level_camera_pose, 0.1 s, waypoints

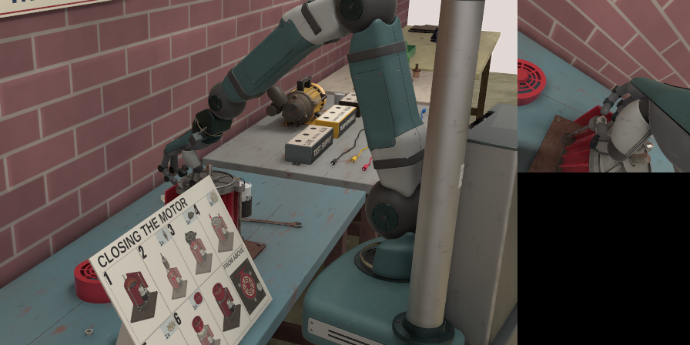R -153 533 1369, 0 100 0, -79 0 61, 7, tips 16 31 106, 22 62 108, 7 44 77. Base. Camera 720, 1 34 94, 100 -2 0
R462633592500600500421500561007t500500500i500500500m500500500 B500500500

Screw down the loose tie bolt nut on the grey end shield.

R462633592501600500421500561004t490502500i506497500m500500499 B501500500
